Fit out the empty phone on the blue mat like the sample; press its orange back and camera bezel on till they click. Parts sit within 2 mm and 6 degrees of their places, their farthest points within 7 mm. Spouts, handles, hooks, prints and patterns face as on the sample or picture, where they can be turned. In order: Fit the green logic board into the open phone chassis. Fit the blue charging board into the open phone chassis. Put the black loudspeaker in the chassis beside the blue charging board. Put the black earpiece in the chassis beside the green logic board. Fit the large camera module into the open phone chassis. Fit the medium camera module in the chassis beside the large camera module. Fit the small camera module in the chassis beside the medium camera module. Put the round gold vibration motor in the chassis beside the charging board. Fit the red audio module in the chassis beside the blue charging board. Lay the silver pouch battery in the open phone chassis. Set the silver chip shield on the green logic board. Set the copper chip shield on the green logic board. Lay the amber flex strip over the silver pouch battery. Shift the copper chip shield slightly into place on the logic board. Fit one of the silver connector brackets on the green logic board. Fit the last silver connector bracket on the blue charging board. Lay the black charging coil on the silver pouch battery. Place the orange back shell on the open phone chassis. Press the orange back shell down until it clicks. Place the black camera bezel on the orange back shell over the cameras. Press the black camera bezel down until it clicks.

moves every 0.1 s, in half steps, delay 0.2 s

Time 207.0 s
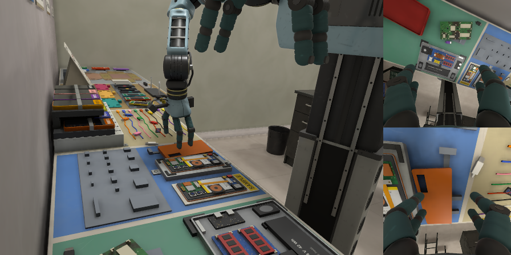C519 R494578451507598517454488588083t519451631i519550631m481550631r481450631e494468494 L517503331500600500431500572112t519566631i519434631m481434631r481566631e585466300

hold
R503500499
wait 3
R501502498
R502508497
R502516497499500502500
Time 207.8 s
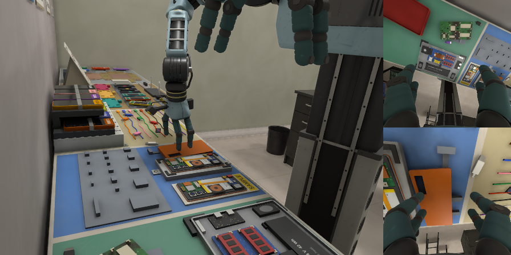C519 R494579451507598517455488588083t519451631i519550631m481550631r481450631e494469494 L517503331500600500431500572112t519566631i519434631m481434631r481566631e585466300

R504520498
R503518499
R503512499
R502506501
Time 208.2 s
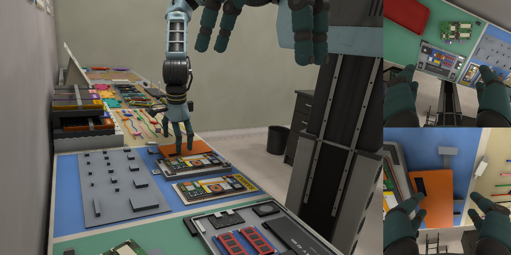C519 R494581451507598517455488588083t519451631i519550631m481550631r481450631e492470492 L517503331500600500431500572112t519566631i519434631m481434631r481566631e585466300

R501502503
R501500507
R500498509
R498498512
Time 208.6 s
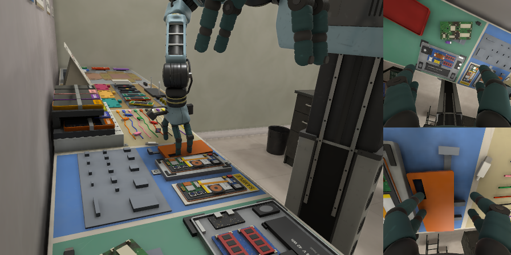C519 R494583451507598517455488588083t519451631i519550631m481550631r481450631e491471491 L517503331500600500431500572112t519566631i519434631m481434631r481566631e585466300

R498498512
R498498512
R499498511
R498498508
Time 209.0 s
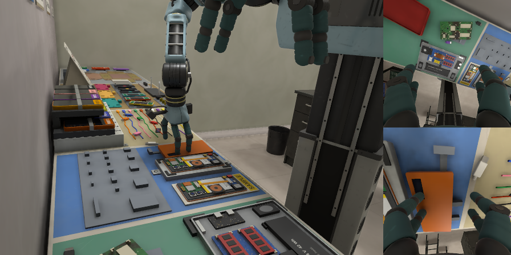C519 R493583453507598517455488588083t519451631i519550631m481550631r481450631e492470492 L517503331500600500431500572112t519566631i519434631m481434631r481566631e585466300

R499498506
R500494504
R504490500499502502500
R515486494497502505500
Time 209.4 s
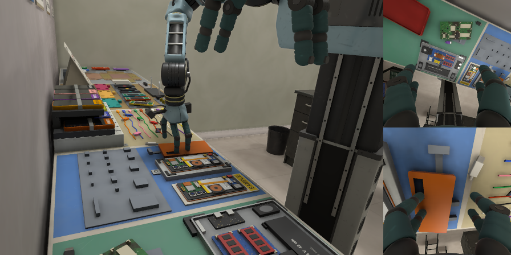C519 R492583454507598517455488588083t519451631i519550631m481550631r481450631e493470493 L517503331500600500431500572112t519566631i519434631m481434631r481566631e585466300

R526488487494504510500
R536492481493506517500
R540496479490506517500
R536498481491506516500
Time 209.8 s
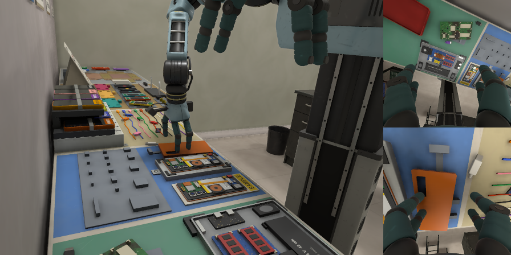C519 R494581453503599515457488589083t519451631i519550631m481550631r481450631e494468494 L517503331500600500431500572112t519566631i519434631m481434631r481566631e585466300

R527498485494504510500
hold
hold
hold
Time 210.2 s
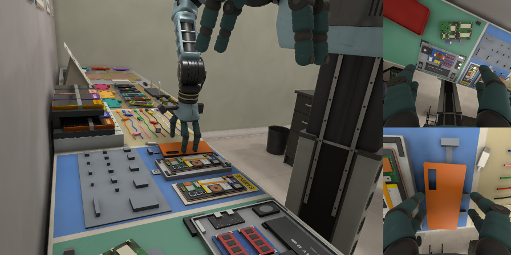C519 R499581450496599511460488591083t519451631i519550631m481550631r481450631e494469494 L517503331500600500431500572112t519566631i519434631m481434631r481566631e585466300

hold
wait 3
R497498498500502500500
R490500494
R478500490499506502500
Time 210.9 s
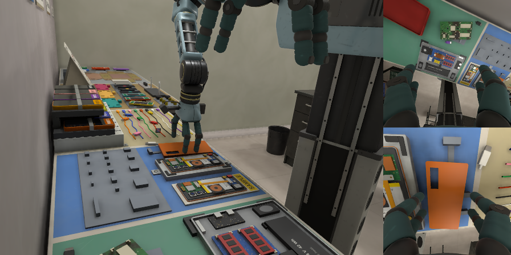C519 R499581450495599511461489591083t519451631i519550631m481550631r481450631e494469494 L517503331500600500431500572112t519566631i519434631m481434631r481566631e585466300

R469502485499506502500
R467506486499508502500
R470508488500506500500
R481512494500506500500
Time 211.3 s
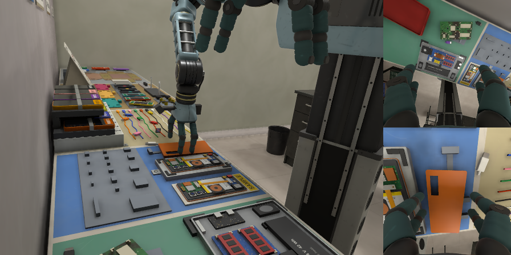C519 R496581448495599510463489592083t519451631i519550631m481550631r481450631e493469493 L517503331500600500431500572112t519566631i519434631m481434631r481566631e585466300

R492514498
R498516499
R502514501
R502510501
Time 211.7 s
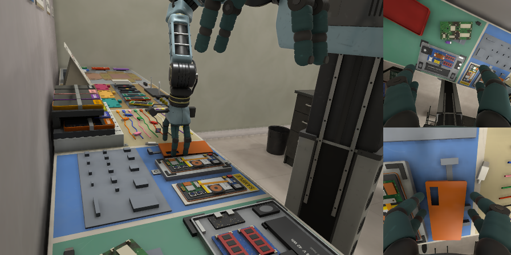C519 R492584447496599510466489593083t519451631i519550631m481550631r481450631e492471492 L516503331500600500431500572112t519566631i519434631m481434631r481566631e585466300

R502508501
hold
hold
hold
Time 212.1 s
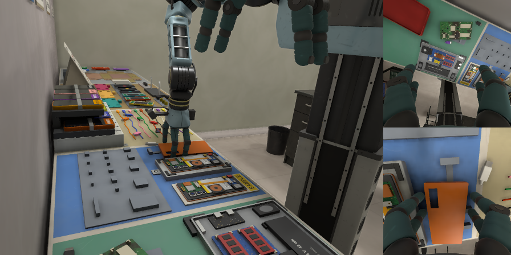C519 R492586447496599510466489593083t519451631i519550631m481550631r481451631e491472490 L517503331500600500431500572112t519566631i519434631m481434631r481566631e585466300

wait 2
Rt500505500i500496500m500495500r500504500
R504500498
Rt500505499i500496500r500504500
R505500496t500501500i500499500m500499500r500501500
Rt500507500i500489500m500489500r500511500
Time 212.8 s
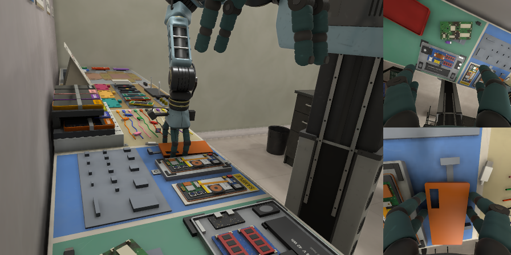C519 R492586447496599510466489593076t519455631i519547631m481546631r481453631e490472490 L517503331500600500431500572112t519566631i519434631m481434631r481566631e585466300

R503498499t500513500i500479499m500479499r500520499
R503490499t500518499i500473497m500473497r500526497
R503480499t500515499i500477498m500477498r500523498
R504466493498498499500t500513500i500481499m500480499r500519499
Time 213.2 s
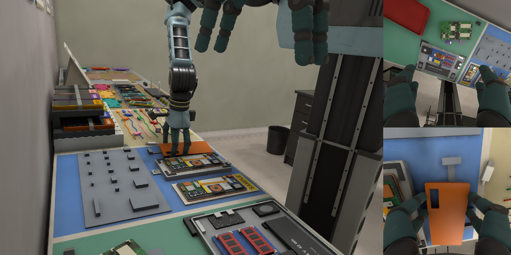C519 R492586446496599510466489593072t519457631i519544631m481544631r481456631e490473490 L517503331500600500431500572112t519566631i519434631m481434631r481566631e585466300

R508456486496496500500t500511500i500483499m500483499r500516499
R515456465494494499500t500509499i500485499m500485499r500514499
R522464446492494498500t500509500i500486500r500513500
R530478423491492495500t500508500i500487500m500486500
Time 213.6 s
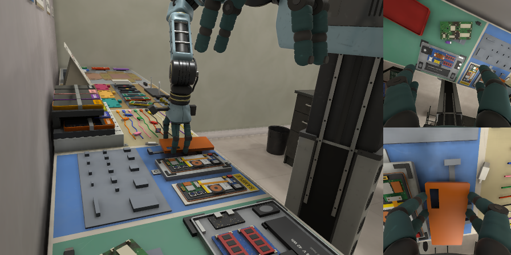C519 R493579444496600508465491593072t519457631i519544631m481544631r481456631e493470493 L517503331500600500431500572112t519566631i519434631m481434631r481566631e585466300

R532490410490490494500i500488500m500487500r500512500
R534500411490490494500
R529508424490492497500i500487500r500513500e462530453
R521514450t500509500m500486499e470522460
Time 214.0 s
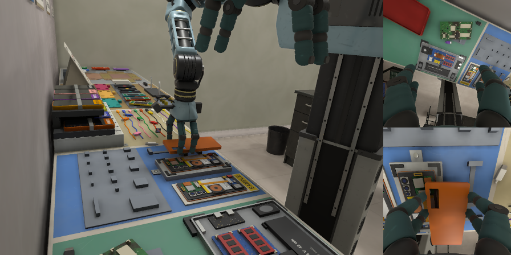C519 R498577431499600503460497591072t519457631i519545631m481544631r481456631e488474487 L516503330500600500431500572112t519566631i519434631m481434631r481566631e585466300

R512518475e478514469
R507514492498498499500i500486500r500514500
hold
hold
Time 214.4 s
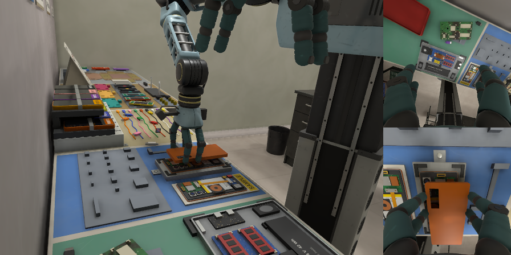C519 R500579424499600500458499591072t519457631i519544631m481544631r481456631e485477482 L517503331500600500431500572112t519566631i519434631m481434631r481566631e585465300

hold
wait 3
R499498493
R496500486
R492500477
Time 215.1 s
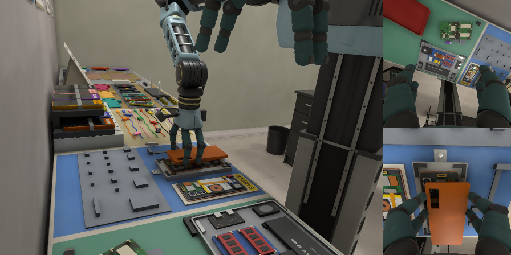C519 R500580424500600500457500590072t519457631i519544631m481544631r481456631e484477481 L517503331500600500431500572112t519566631i519434631m481434631r481566631e585465300

R491500474
R493500480
R497500485500498500500
R499502490
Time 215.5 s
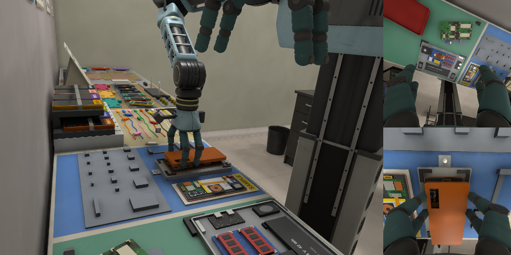C519 R499580421500600500457500590072t519457631i519544631m481544631r481456631e483478479 L517503331500600500431500572112t519566631i519434631m481434631r481566631e585465300

R499504493
R500506496
R503506499
R502506501
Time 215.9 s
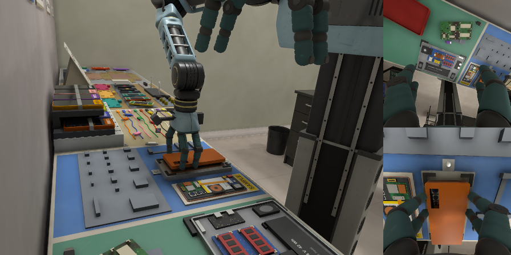C519 R498581419500600500457500590072t519457631i519544631m481544631r481456631e482479477 L517503331500600500431500572112t519566631i519434631m481434631r481566631e585465300

R503506502
R502506501
R503506499
hold
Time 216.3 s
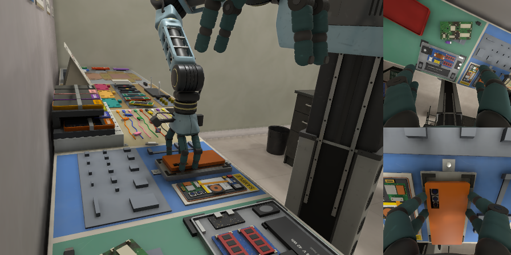C519 R498582419500600500457500590072t519457631i519544631m481544631r481456631e482480477 L517503331500600500431500572112t519566631i519434631m481434631r481566631e585465300

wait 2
Rt500507500i500489500m500489500r500510500
Rt500502500i500496500m500496500r500503500
Rt500499500i500501500m500501500r500499500
Rt500497500i500503500m500503500r500497500
Rt500496500i500504500m500504500r500496500
hold
Rt500497500m500503500
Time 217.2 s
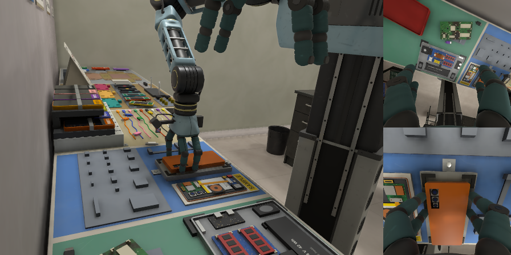C519 R498583419500600500457500590077t519454631i519547631m481546631r481454631e481480476 L517503331500600500431500572112t519566631i519434631m481434631r481566631e585465300

hold
Rr500499500
R502492501t500499500
R502484501
R502476501
R503472499
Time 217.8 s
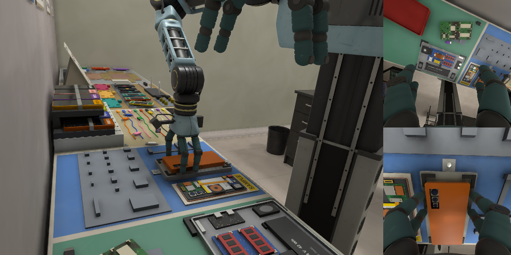C519 R498583419500600500457500590082t519451631i519549631m481549631r481451631e481480476 L517503331500600500431500572112t519566631i519434631m481434631r481566631e585465300

R504478500
hold
hold
hold
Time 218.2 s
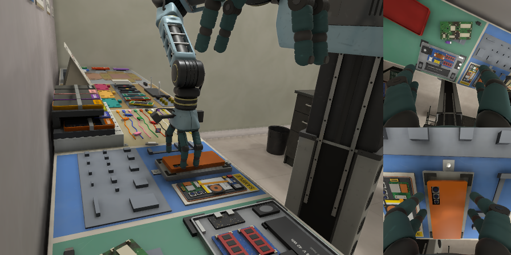C519 R498579419500600500457500590083t519450631i519549631m481549631r481451631e482478478 L517503331500600500431500572112t519566631i519434631m481434631r481566631e585465300

hold
R504500500t500508495i500491493m500491493r500509493
R508500502t500512488i500489488m500489489r500511489
R513500505t500517484i500483484m500483484r500516484
R519500506t500515485i500485485m500485485r500515485
R525502509t500502499i500498499m500498499r500502499
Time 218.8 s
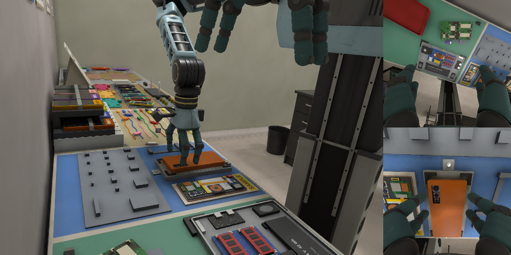C519 R499578419500600500457500590063t519461623i519540624m481540624r481460624e482478479 L517503331500600500431500572112t519566631i519434631m481434631r481566631e585465300

R528504511t500504499i500492497m500492497r500508497
R528506511t500501499i500499499m500499499r500501499
R528506511t500507495i500492495m500492495r500508495
R525508509t500508495i500489494m500489494r500511494
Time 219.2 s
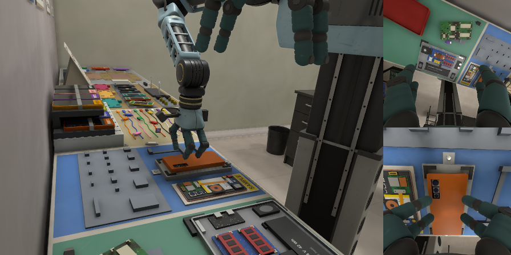C519 R502579421500600500457500590043t519470616i519529616m481529617r481471617e483479479 L517503331500600500431500572112t519566631i519434631m481434631r481566631e585465300

R523508508t500501498i500500497m500499497r500501497
R518512505t500500499i500499498m500499498r500501498
R512512502t500499499i500503498m500503498r500497498
R506514501t500498500i500503500m500503500r500497500
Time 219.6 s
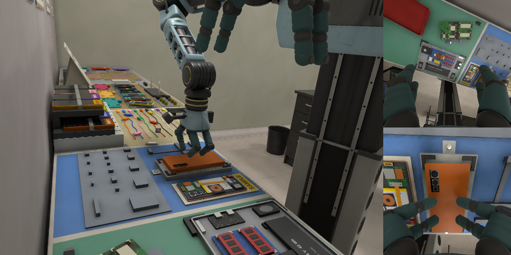C519 R506581423500600500457500590031t519476611i519523611m481523612r481477612e483480479 L517503331500600500431500572112t519566631i519434631m481434631r481566631e585465300

R503516499
R502518501
R503518499
R503514499m500501500r500499500
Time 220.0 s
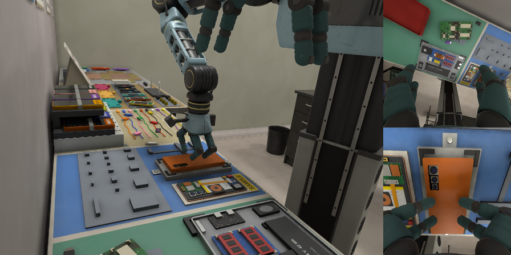C519 R507583423500600500457500590036t519474611i519526611m481526611r481475611e483481478 L517503331500600500431500572112t519566631i519434631m481434631r481566631e585465300

R503512499
R502510501
R502512501
R502516501t500499501
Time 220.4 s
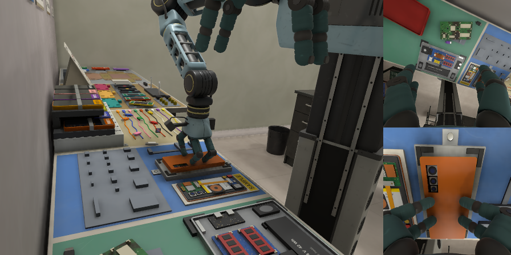C519 R507585423500600500457500590037t519474611i519527611m481526611r481474611e482482477 L517503331500600500431500572112t519566631i519434631m481434631r481566631e585465300

R502518501i500501501m500501501r500498501
R502520501
R502524501
Rr500498502
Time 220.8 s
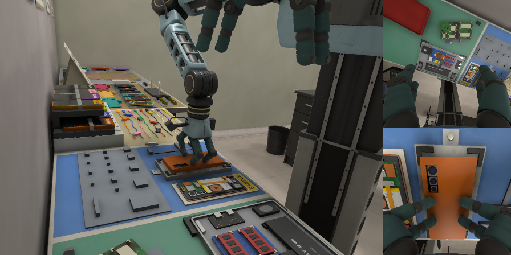C519 R507585423500600500456500590037t519474611i519526611m481526610r481474610e482482476 L517503331500600500431500572112t519566631i519434631m481434631r481566631e585465300

R502520501t500498502m500502502
R502514501i500502502r500497502
R502506501r500497503
R502500501
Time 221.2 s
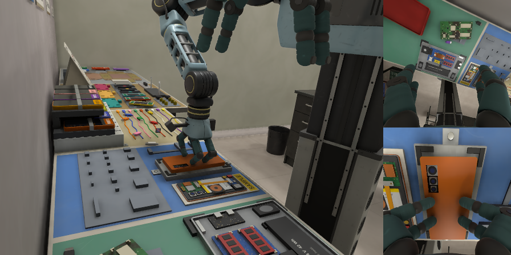C519 R507586423500600500456500590036t519474610i519526610m481526610r481474610e482482476 L517503330500600500431500572112t519566631i519434631m481434631r481566631e585466300

R502494501m500503502r500496503
R502486501t500497502m500503502
R502480501
R502476501t500500499i500500499m500499500r500499500
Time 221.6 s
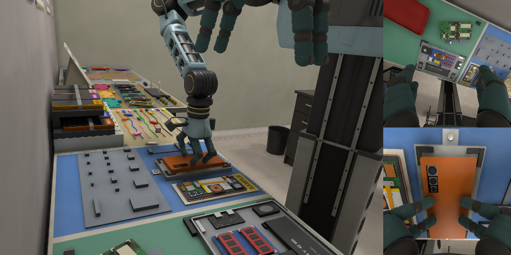C519 R507585423500600500457500590039t519472612i519528612m481528612r481472612e482482477 L516503330500600500431500572112t519566631i519434631m481434631r481566631e585466300

R502476501t500501499m500499499r500501499
R503482499t500501499i500499499r500502498
hold
hold
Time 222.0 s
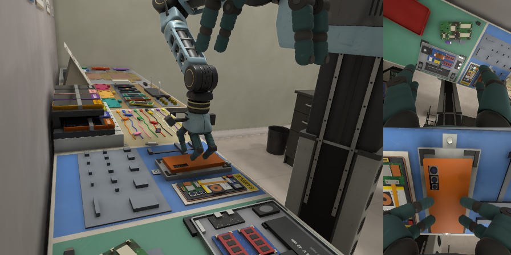C519 R507581423500600500457500590038t519473612i519527611m481527612r481472612e483480479 L517503331500600500431500572112t519566631i519434631m481434631r481566631e585465300

hold
hold
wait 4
R502492501500502500500t500510498i500490498m500491498r500510498
R501484503500506500500
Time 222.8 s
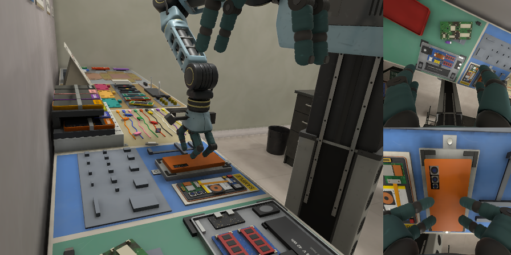C519 R507581423500600500457500590038t519473611i519527611m481527612r481473611e483480479 L517503331500600500431500572112t519566631i519434631m481434631r481566631e585465300

R499472511500514500500t500508498m500492498
R493466521501522498500t500502498i500497498m500497498r500503498
R487466536501530498500t500504497i500494496m500493496r500506496
R479472550502536497500t500501500i500499500m500498500r500501500
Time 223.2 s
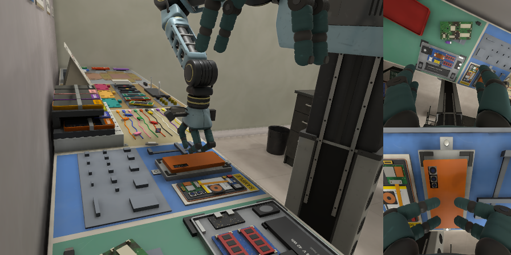C519 R506577424500600500462500593019t519483609i519518609m481519609r481482609e485477482 L517503331500600500431500572112t519566631i519434631m481434631r481566631e585465300

R475482561500542496500
R470490566500546496500
R470496566500548496500
R470498566502548497500e549470544 Le497500501
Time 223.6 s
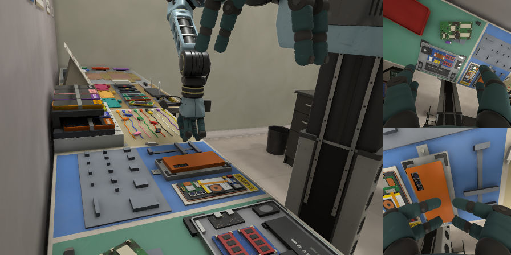C519 R502574432503600500481500598016t519484609i519516609m481516609r481484609e490472489 L517503331500600500431500572112t519566631i519434631m481434631r481566631e585465300

R474500563500548496500
R474500563499548497500
R475498561499550497500
R475498561499548497500
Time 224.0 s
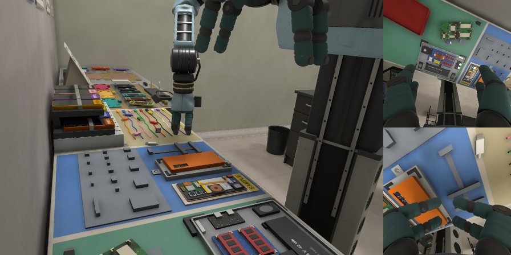C519 R497574443505600499509500600017t519484609i519516609m481516609r481484609e498466497 L517503331500600500431500572112t519566631i519434631m481434631r481566631e585466300

R475498561500548496500
R475500560500548496500e537484521
R475500560499548497500
R474500559499548497500
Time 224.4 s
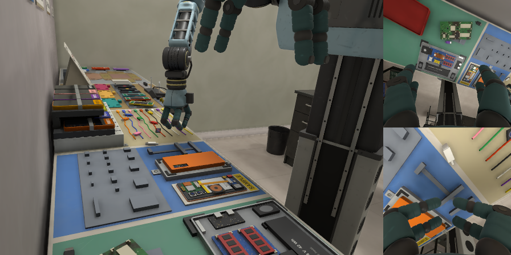C519 R492574454507600497539500592017t519484609i519516609m481516609r481484609e506461502 L517503331500600500431500572112t519566631i519434631m481434631r481566631e585465300

R475500560498548496500
R474498559498548496500
R475498560497550498500
R475498560497550498500
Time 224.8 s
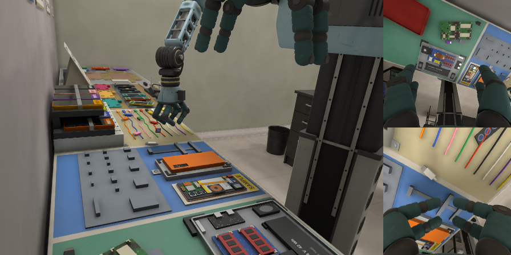C519 R488574462508599494560500580017t519484609i519516609m481516609r481484609e510459504 L517503331500600500431500572112t519566631i519434631m481434631r481566631e585465300

R475498561497548498500e526498510
R474498563497548498500e525504509
R473500565497548498500e525506509
R473502565498548499500e515508506
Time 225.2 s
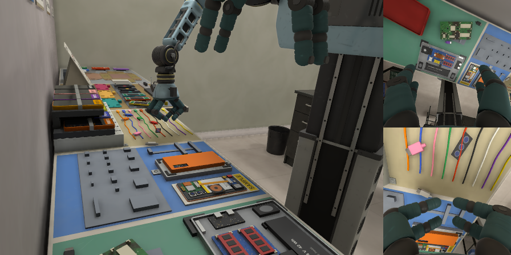C519 R482574474507599489582500557017t519484609i519516609m481516609r481484609e516458507 L517503331500600500431500572112t519566631i519434631m481434631r481566631e585465300

R475510561498546499500e507514504
R477518556498542499500e499518502
R480532548497540501500e491526500
R485540540497538501500
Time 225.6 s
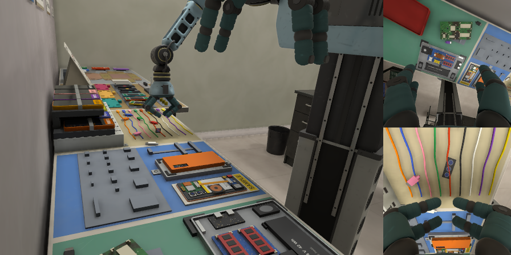C519 R477575484505599486595500533017t519484609i519516609m481516609r481484609e518460508 L517503331500600500431500572112t519566631i519434631m481434631r481566631e585465300

R489548528497534501500
R495550518498530499500
R499542511500522500500
R502532505
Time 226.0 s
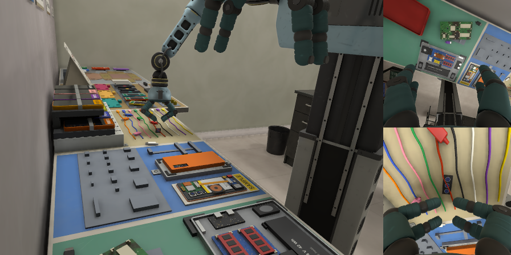C519 R474583489502598483599500513017t519484609i519516609m481516609r481484609e515465507 L517503331500600500431500572112t519566631i519434631m481434631r481566631e585465300

hold
R502508501
R503500499
hold
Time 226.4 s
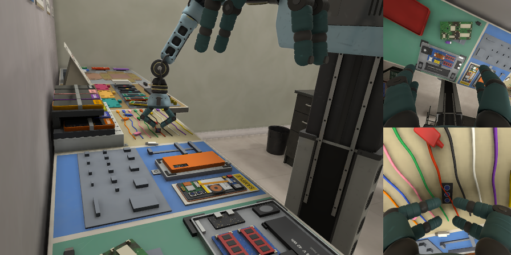C519 R474587490501599483600500507017t519484609i519516609m481516609r481484609e512467506 L517503331500600500431500572112t519566631i519434631m481434631r481566631e585465300

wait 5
R504498498
hold
hold
hold
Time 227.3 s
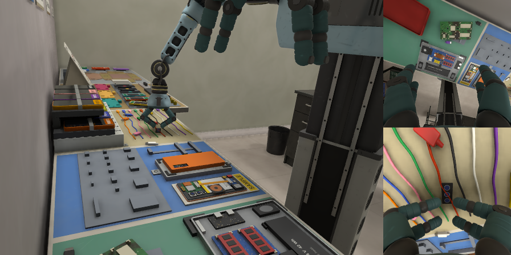C519 R474587490501599483600500507017t519484609i519516609m481516609r481484609e512467506 L517503331500600500431500572112t519566631i519434631m481434631r481566631e585465300

hold
R503504499
R503510499
R503514499
R503516499
R502514501
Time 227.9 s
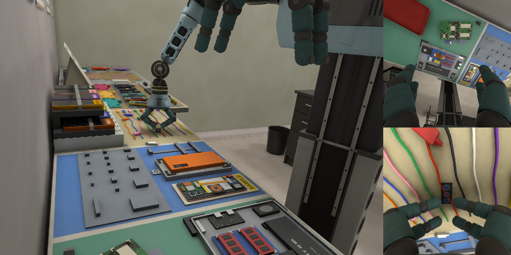C519 R474588489501599483600500507017t519484609i519516609m481516609r481484609e511468505 L517503331500600500431500572112t519566631i519434631m481434631r481566631e585465300

R502510501e483508493
R503506499e490500494
Re495498497
hold
